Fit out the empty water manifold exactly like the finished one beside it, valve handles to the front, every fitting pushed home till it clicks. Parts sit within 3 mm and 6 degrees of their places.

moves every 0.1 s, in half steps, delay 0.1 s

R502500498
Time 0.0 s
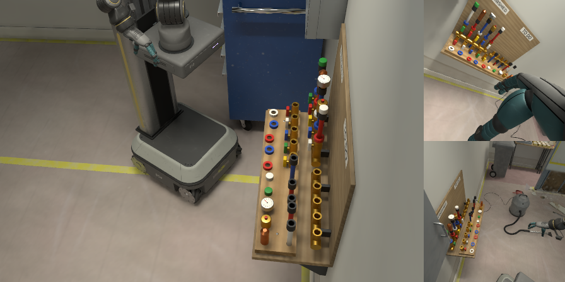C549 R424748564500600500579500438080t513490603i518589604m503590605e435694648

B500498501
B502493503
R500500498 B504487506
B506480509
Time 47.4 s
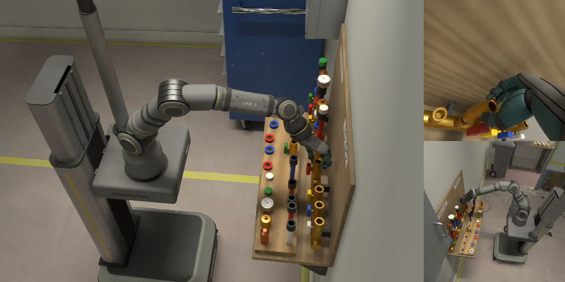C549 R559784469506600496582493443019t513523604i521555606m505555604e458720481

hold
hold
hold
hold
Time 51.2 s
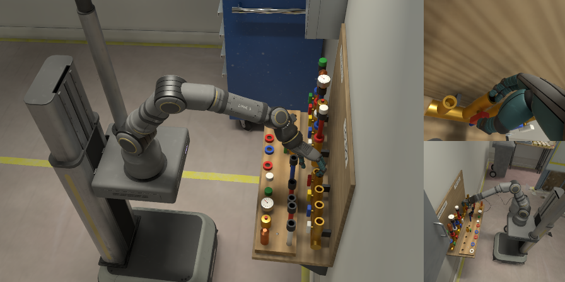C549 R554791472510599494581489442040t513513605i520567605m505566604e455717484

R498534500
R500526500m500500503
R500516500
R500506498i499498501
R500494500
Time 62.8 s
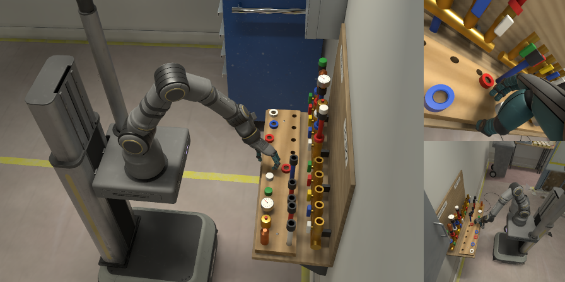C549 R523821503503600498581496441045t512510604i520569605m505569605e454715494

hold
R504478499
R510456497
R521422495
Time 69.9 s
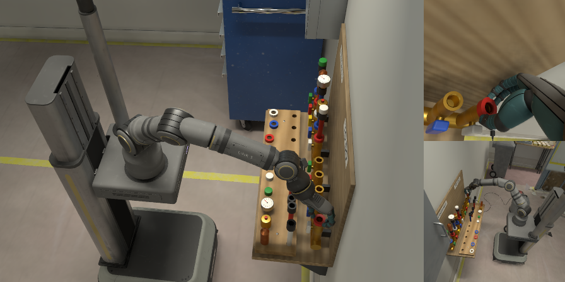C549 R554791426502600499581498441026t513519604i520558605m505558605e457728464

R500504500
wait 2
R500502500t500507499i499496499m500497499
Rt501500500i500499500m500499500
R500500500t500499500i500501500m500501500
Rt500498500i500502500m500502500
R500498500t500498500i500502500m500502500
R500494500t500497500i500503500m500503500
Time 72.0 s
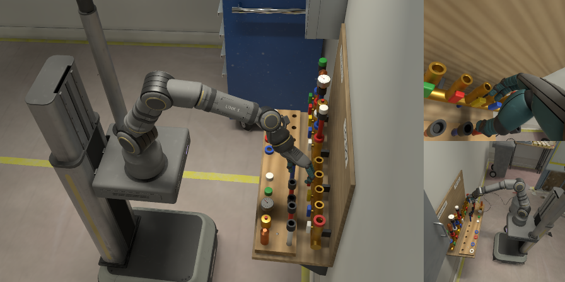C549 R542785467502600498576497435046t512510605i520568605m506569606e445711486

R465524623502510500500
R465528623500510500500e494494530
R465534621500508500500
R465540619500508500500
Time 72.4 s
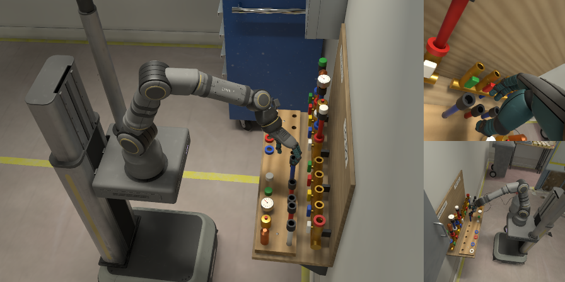C549 R535790489503600498572496431046t512510605i520568605m506569606e444710492

R467548617500506500500
R468558613500506500500
R471570605
R472582593500504500500
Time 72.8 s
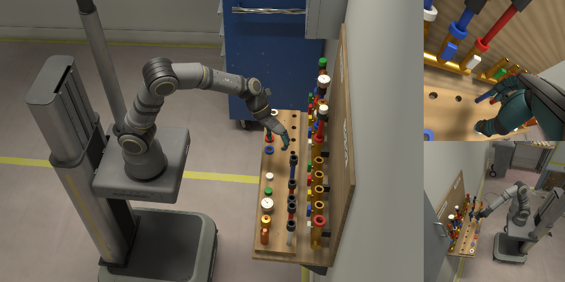C549 R530800510503600497570496429046t512510605i520568605m506569606e449712497

R479594574
R483600554
R490588531
R494566515
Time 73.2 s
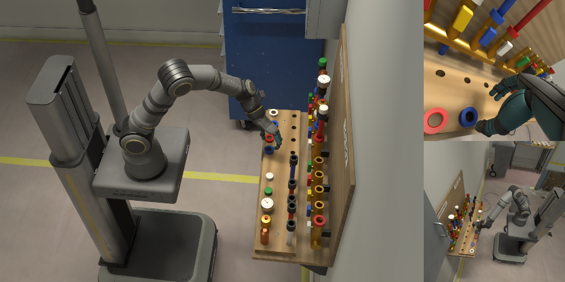C549 R526816521503600497569496428046t512510605i520568605m506569606e459719502

R498538504
R500516500
hold
hold
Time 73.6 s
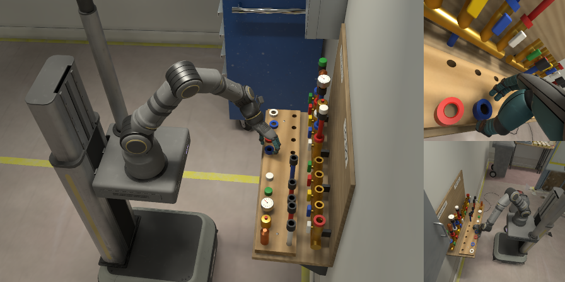C549 R526821522503600497569496428046t512510605i520568605m506569606e462721503

hold
R500508498t500505500i500495500m500495500e509506493
R500518498e513512496
R500520498t500505500i500495500m500494500
R500514500t500504500i500495500m500494500
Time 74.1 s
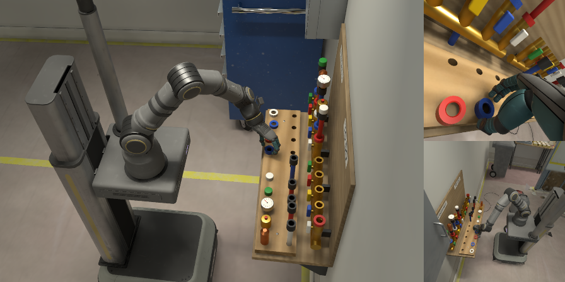C549 R526824521503600497569496428037t512514605i520564605m506564606e464723502

R500506500t500504500i500495500m500494500
Rt500504500i500495500m500494500
Rt500505500i500495500m500494500
Rt501500500i500494500m500499500
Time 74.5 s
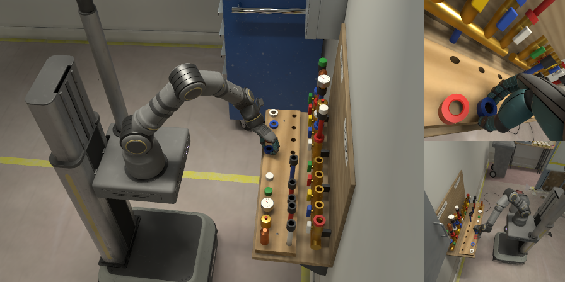C549 R526825522503600497569496428029t512517605i520559606m506558606e464723502

Rt500504499i499498499m500498499
Rt501510498i499497499m499496498
Rt501514497i499496499m499495498
R500496496t501510498i499496499
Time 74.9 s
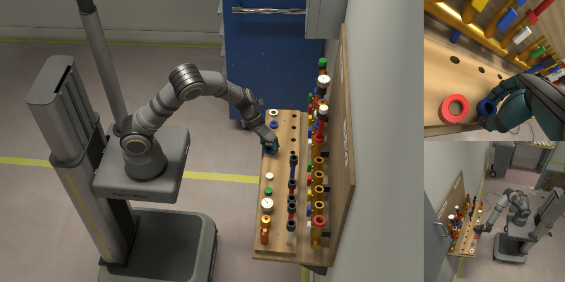C549 R526825522503600497569496428027t513518604i520558605m505557605e464723502

R500480488t500510498i499494499
R499460476m500495498
R499440447t500510498
R500430417
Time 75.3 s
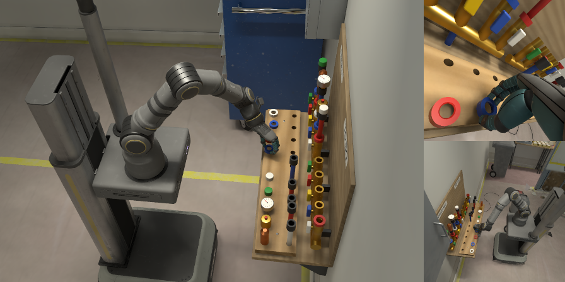C549 R526819518503600497569496428026t513518604i520558606m505557605e460719500

R507428394
R512430385t500512497i500493498m500494498
R519436381t500513497
R523438380t501514497
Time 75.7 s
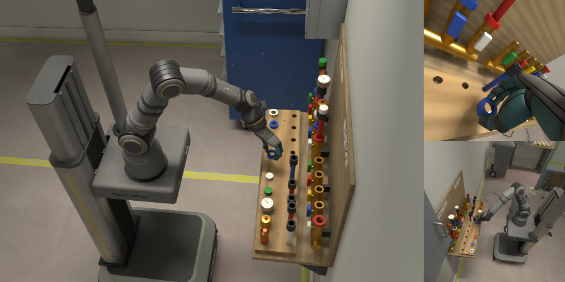C549 R528807499503600497569496428026t512518604i520557605m505557605e449712495

R527442380i499493498
R531442381
R537444382
R541444382
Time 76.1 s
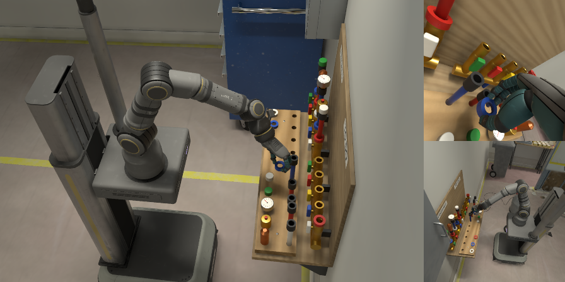C549 R533797478503600497569496428026t512518604i521557605m505557605e445711490

R545448381
R551450383e520518452
R557454386
R564458389
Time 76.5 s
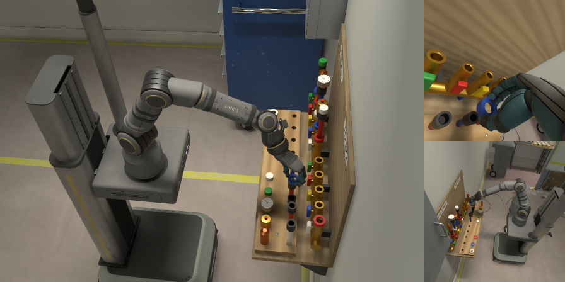C549 R542788457502600497569497428026t512518604i521557605m505557605e448713482

R569472400
R569488414
R556510440
R536526466
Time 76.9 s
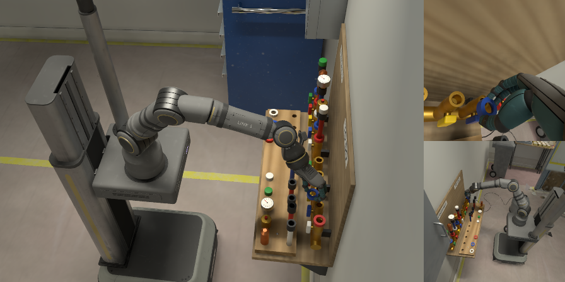C549 R553785442502600498569497428026t512518604i521557605m505557605e457722474

R518524486
hold
hold
hold
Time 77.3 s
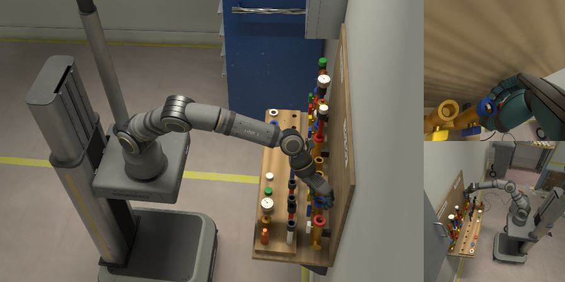C549 R556788440503600497569496428026t512518604i521557605m505557605e459725473

R500502500500500498500
R500504500
R498510498
R500516498
R500518500
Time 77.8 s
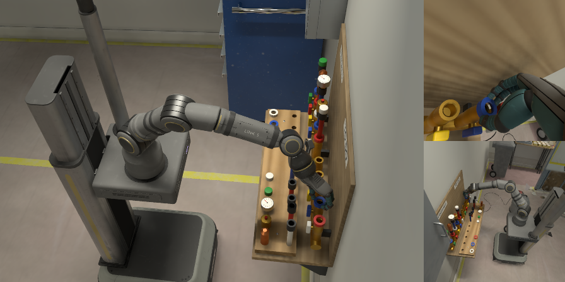C549 R556789440503600497569496428026t512518604i521557605m505557605e459725473

R500516500
R500510500
hold
hold
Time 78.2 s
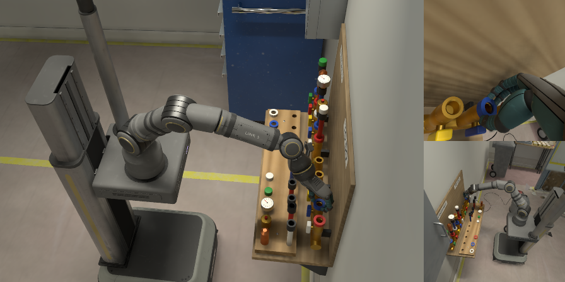C549 R556791440504600497569496428026t512518604i521557605m505557605e460725473

Rt501507499i499496499m500497499
R500500500t501500500i500500501m500499500
Rt500499500i500501500m500501500
R500498500t500499500i500502500m500502500
Rt500498500m500503500
R500494500t500497500i500503500m500503500
R500478500t500492500i500509500m500510500
R498458504t500494500
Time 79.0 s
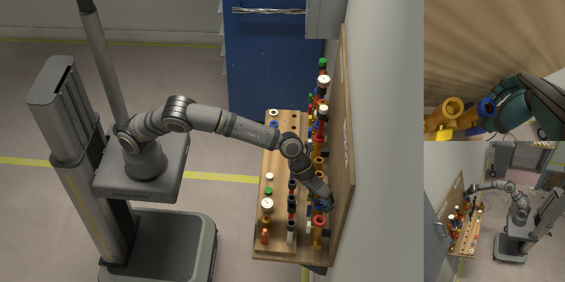C549 R556790440503600497569496428036t512514604i521562606m505562605e459725473

R491450523
R484452550
R475470584500498500500t501500500
R468488607500496500500
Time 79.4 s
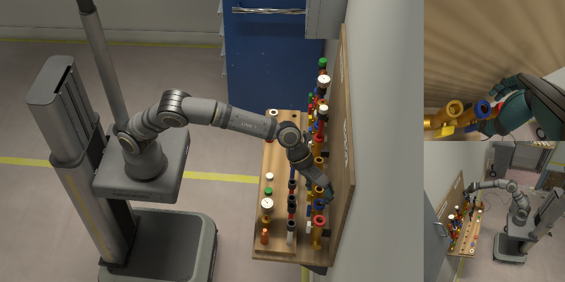C549 R553782447504600497569495428046t512510604i520568605m505569605e456720477

R465504621500494500500
R463512622502494500500e469470540
R463518622502492502500e473476535
R463522622502492502500
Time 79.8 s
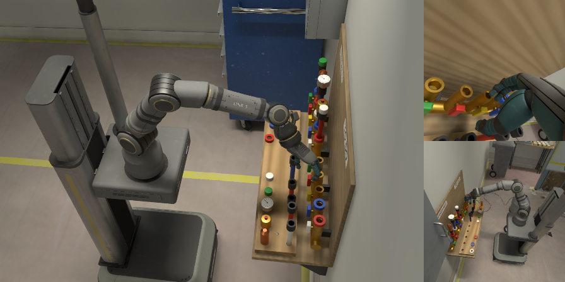C549 R547784469504600498572495431046t513510604i521568605m505569605e450714485

R465526623500490502500
R465530621500492502500
R465532621500490502500
R465534621502490500500
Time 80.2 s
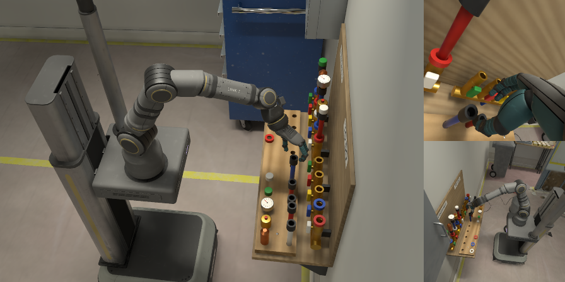C549 R541789491503600498576496435046t513510604i521568605m505569605e447712492

R463538618500492500500
R463542616500492502500
R466548615500492502500
R468554613
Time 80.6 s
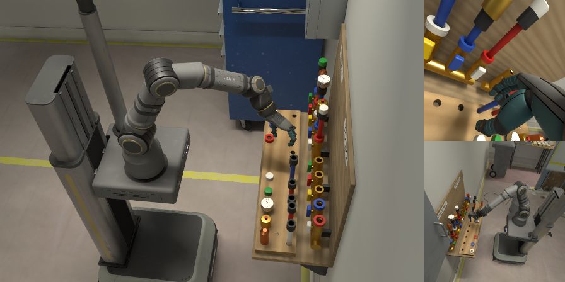C549 R534796512503600497579496439046t513510604i521568605m505569605e449712497

R468562607502496500500
R471572601502496500500e549530528
R475584584
R480590566
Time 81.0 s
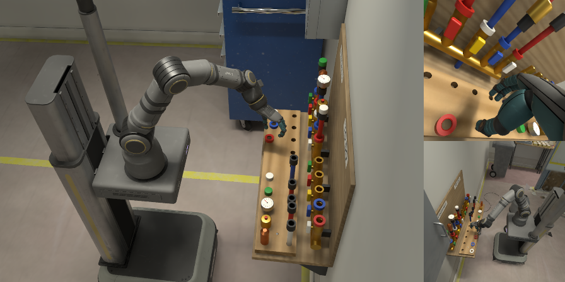C549 R529809530503600498580496441046t513510604i521568605m505569605e457717502

R487582541
R494564519
R497538506
hold
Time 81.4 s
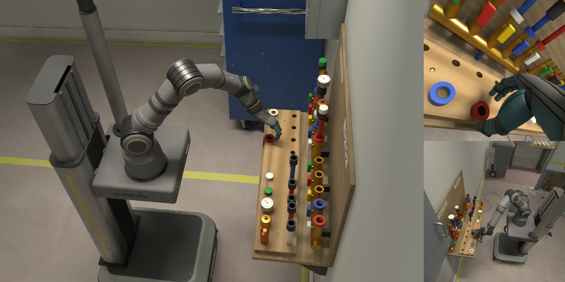C549 R527821535503600498580497441046t513510604i521568605m505569605e463723506

hold
hold
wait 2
R500508498t500503500i499497500m500497500
R502518498t500505500i499495500m500495500
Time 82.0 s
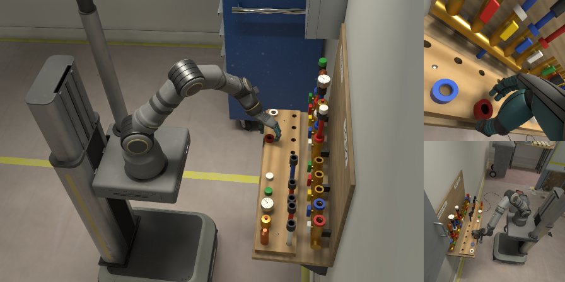C549 R527822535503600498580497441045t513510604i520568605m505568605e464723507

R502520498t500505500i500495500
R502512498t500505500i500495500m500495500
R500506498t500504500i500495500m500495500
Rt500504500i500495500m500495500
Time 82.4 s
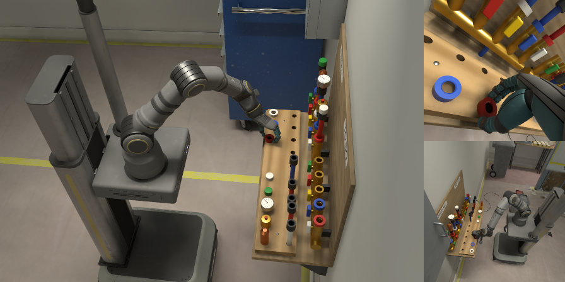C549 R528824535503600498581497441033t513516604i520561605m505562605e465725507

Rt500504500i500495500m500495500
Rt500501500i500494500m500495500
Rt500502500i500498500m500499500
Rt500507499i500497499m500498499
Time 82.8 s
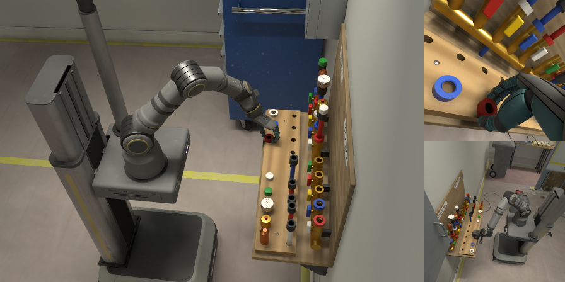C549 R528825535503600498581497441029t513516605i520557606m505558606e465725507

Rt501514497i499496498m500497498
R500496498t501515497i499494498m500495498
R503478492t501515497i499492498m500494498
R508456483
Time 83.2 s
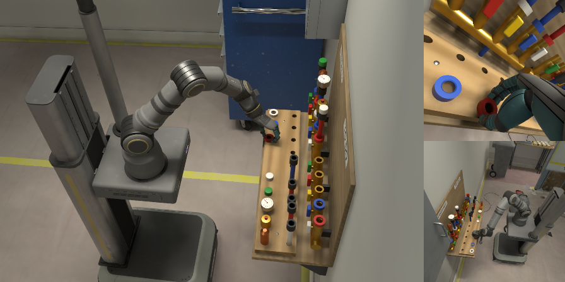C549 R528824535503600498580497441026t513519604i520558605m505558605e464724507

R519432458
R531416433t502513497m500494498
R541414412
R547418401
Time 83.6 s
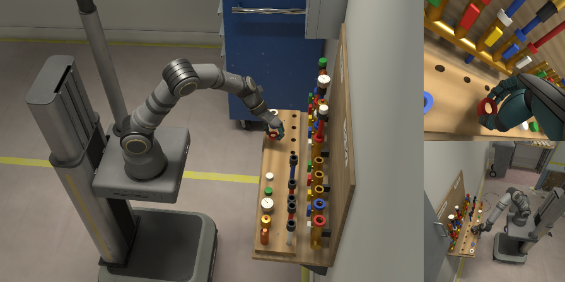C549 R532811526503600499581497441026t513519604i520558605m505558605e458718501

R550424393
R550428391
R552432390
R552434390e491498459
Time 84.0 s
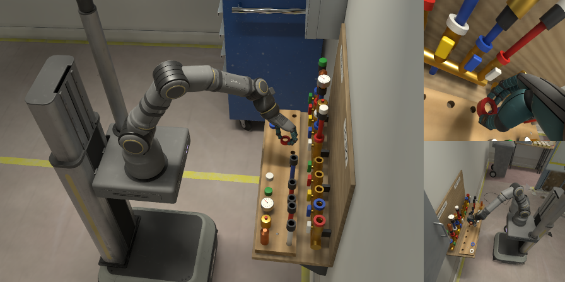C549 R541798507503600498580497441026t513519604i520558605m505558605e453714495

R552436388
R552440388
R555444386
R555452384
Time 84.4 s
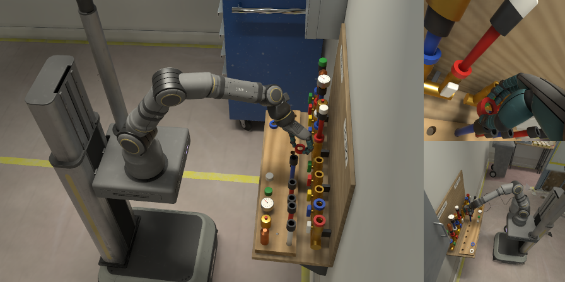C549 R551787487503600499580497441026t513519604i520558605m505558605e453715487

R552470390
R545490401
R533514430
R519530460
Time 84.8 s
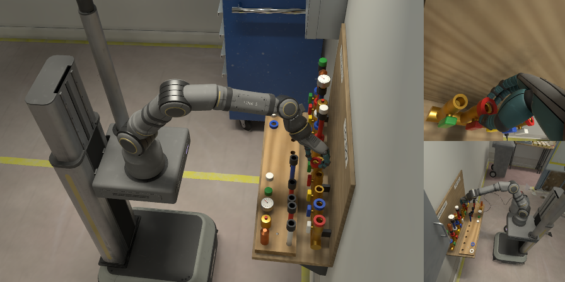C549 R559784470503600499580497441026t513519604i520558605m505558605e458720481

R508528483
hold
hold
hold
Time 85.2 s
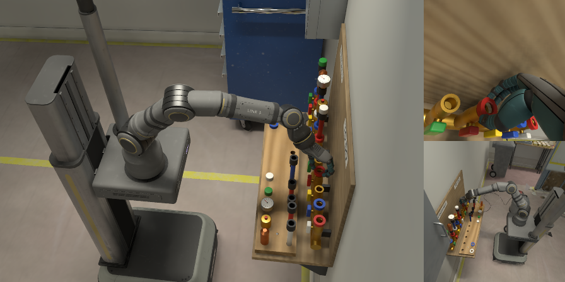C549 R560788468503600498580497441026t513519604i520558605m505558605e460722480

hold
R500500500502500500500
R500504498504500502500
R502510498
R500516498
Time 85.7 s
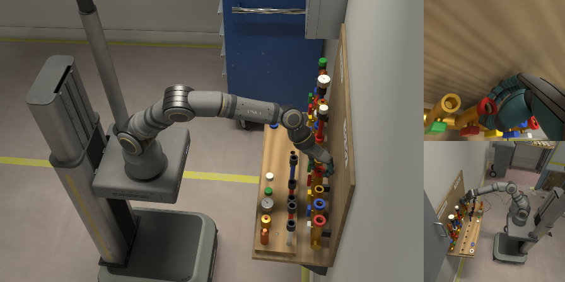C549 R560788468502600500581498441026t513519604i520558605m505558605e460722480

R500518500
R500516500
R500510500
hold
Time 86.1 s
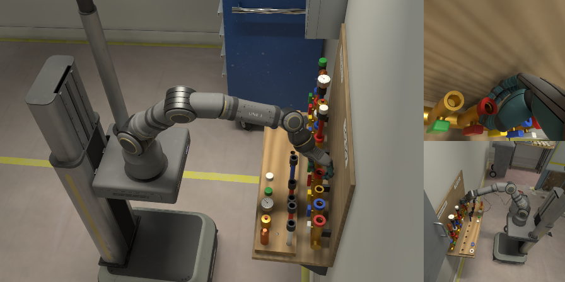C549 R560791468502600500581498441026t513519604i520558605m505558605e461723480

hold
Rt502510498i499494499m500496499
R500500498t501504500i500498500m500499500
Rt500499500i500501500m500501500
R500498498t500499500i500501500m500501500
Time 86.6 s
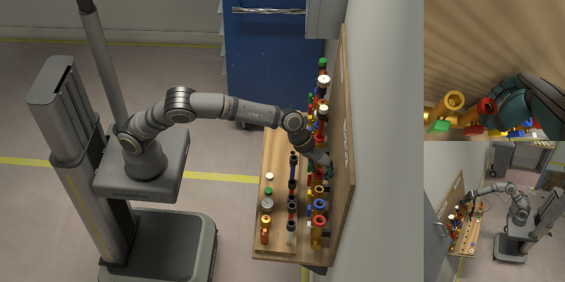C549 R560791468502600500581498441027t513518605i521558606m505558605e461723480

R500498500t500498500i500502500m500502500
R500494500t500498500i500502500m500502500
R500478500t500494500i500506500m500506500
R500460504t500493500i500508500m500508500
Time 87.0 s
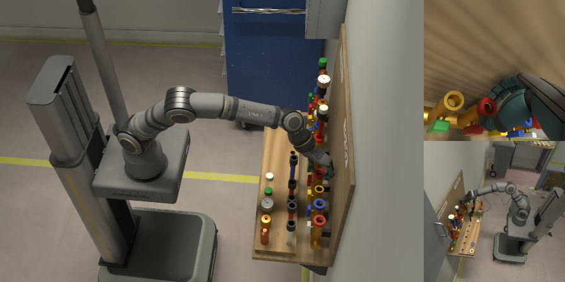C549 R560791468502600500581499441032t513516605i521561606m505561605e460723480

R493454521
R484460544i499504500
R474480575e479478524
R467500601
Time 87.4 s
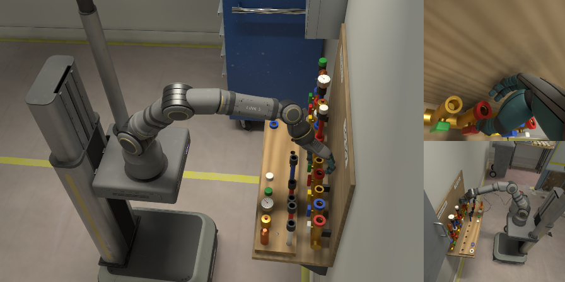C549 R558784473502600500581498441045t513510605i520568606m505568605e458719483

R464520614
R463530618
R463538616500500500500
R464540614
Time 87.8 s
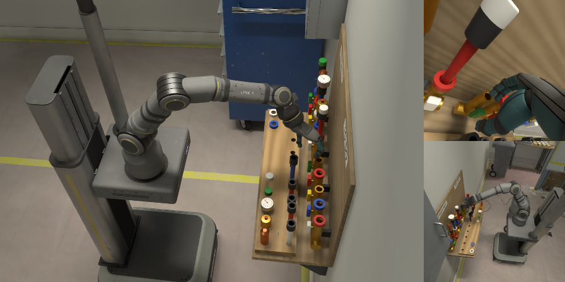C549 R552787492502600500580498441046t513510605i520568606m505568605e455717490

R464544614
R464546614498500500500
R464548612
R464550612e524516537
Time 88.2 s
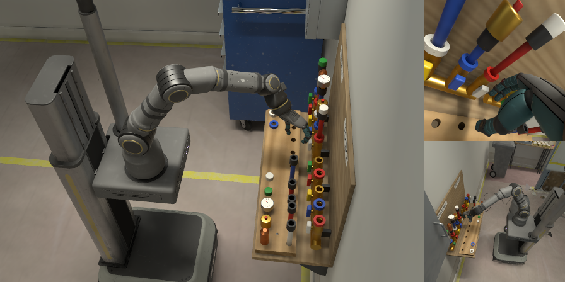C549 R546795513503600499581497441046t513510605i520568606m505568605e457717497

R464550610e526520537
R464552610e529526542
R464554610e530532548
R467558607498500500500e532538552
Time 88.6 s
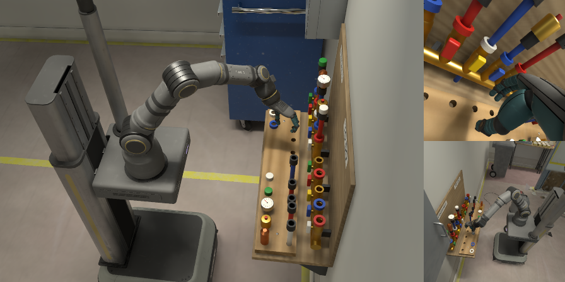C549 R539804533502600498580497441046t513510605i520568606m505568605e462721504

R468566597
R473570583
R481566556
R490552531
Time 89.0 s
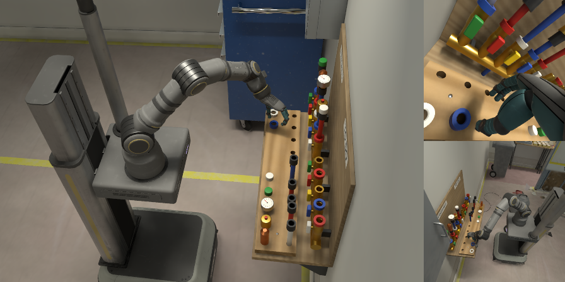C549 R534816550503600497580496441046t513510605i520568606m505568605e467729514

R495532511
R498514502
hold
R500500498
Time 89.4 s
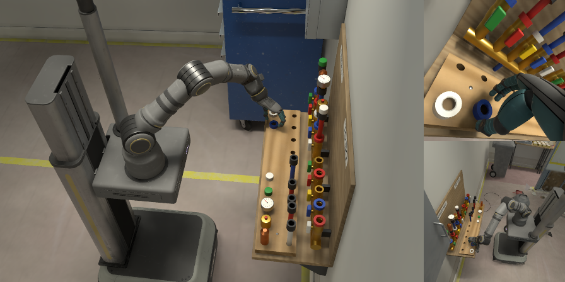C549 R533821552503600497580496441046t513510605i520568606m505568605e469731515

hold
R500500498t500504500i500497500m500497500
R500508498t500506500i500495500m500495500
R500516498
R500518498t500505500i500495500m500495500
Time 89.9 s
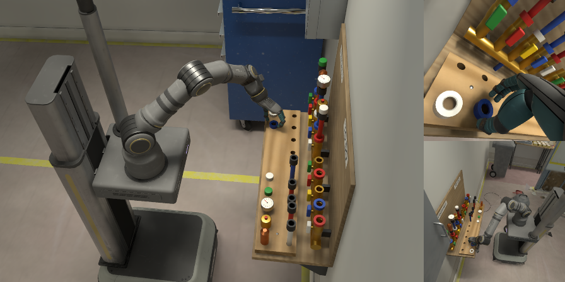C549 R533823552503600498580497441037t513514605i520564606m505564605e469732516

R500514498t500505500i500494500m500495500
Ri500494500m500495500
Rt500505500i500494500m500495500
Rt500500499i500499500m500495500
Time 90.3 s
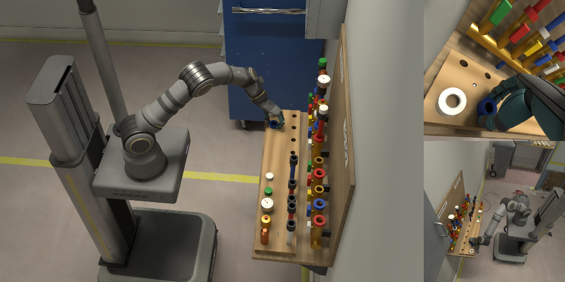C549 R533824552503600498580497441028t513517605i520559606m505558605e469733516

Rt500504499i500498499m500499499
Rt501509498i500495499m500498499
Rt501514497i499494498m500497498
Rt501511498i499495499m500497499
R500496498i499494499m500496499
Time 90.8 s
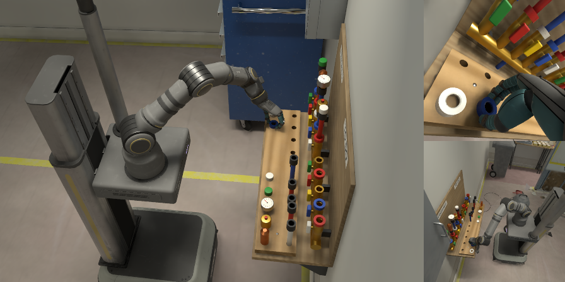C549 R533825552503600498580497441026t513519604i520558605m505558605e469733516

R503478492
R506456481t501510498
R514432455i499493498
R523418426t501511498
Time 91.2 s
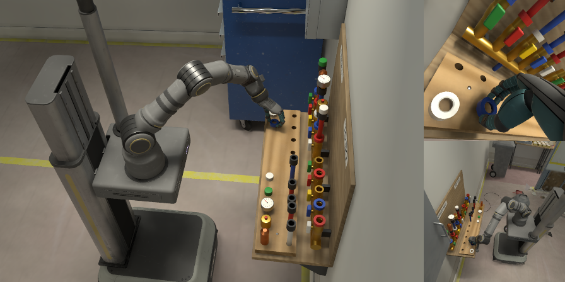C549 R534818549503600498580496441026t513519604i520558606m505558605e467729514

R530416405
R533422393t501513497m500495498
R536428388t501514497i499492498e467462439
R537432384500500500500
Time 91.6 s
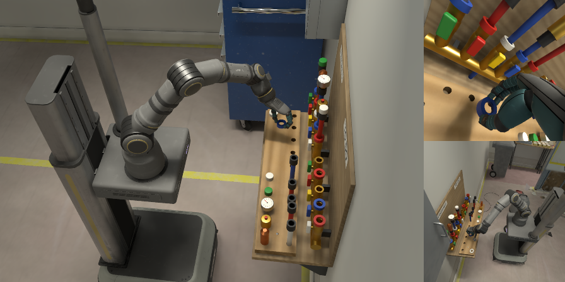C549 R540804532503600498581497441026t513519604i520558605m505558605e461721504

R539434382
R541436382t502514497
R543438382
R545442383
